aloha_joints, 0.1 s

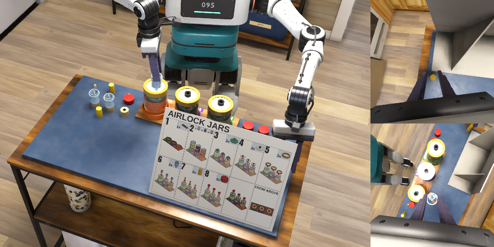R joints 129 31 -111 78 -53 93 136, 494 -165 286, -1 12 -99, 100 -4 -1, 33. L joints 93 27 -96 47 89 -70 18, 712 282 91, 34 -1 -94, -4 -100 0, 37. Torso joints 377. Base. Camera 1689 -67 1318, -69 0 -73, -4 100 4
[1.626, 0.477, -1.673, 0.816, 1.552, -1.216, 0.312, 0.29, 2.247, 0.546, -1.933, 1.369, -0.928, 1.627, 2.373, 0.26, 0.377, 0.000, 0.000, 0.000]

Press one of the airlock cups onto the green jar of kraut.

[1.624, 0.478, -1.673, 0.818, 1.552, -1.213, 0.313, 0.29, 2.239, 0.401, -1.929, 1.258, -0.886, 1.610, 2.402, 0.16, 0.379, 0.000, 0.000, 0.000]
